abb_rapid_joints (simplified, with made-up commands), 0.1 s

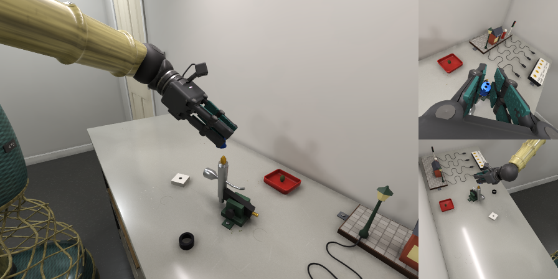R joints 142 47 41 112 -117 -78 -78, 811 -404 1066, 60 -54 -59, -66 -75 0, 19. Torso joints 503. Camera 655 -761 1225, 30 86 -42, 95 -32 1
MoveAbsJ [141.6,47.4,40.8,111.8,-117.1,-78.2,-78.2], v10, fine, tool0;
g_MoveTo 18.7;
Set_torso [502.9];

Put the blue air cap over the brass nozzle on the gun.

MoveAbsJ [139.7,47.2,40.2,111.7,-119.2,-76.9,-76.4], v200, fine, tool0;
g_MoveTo 0.0;
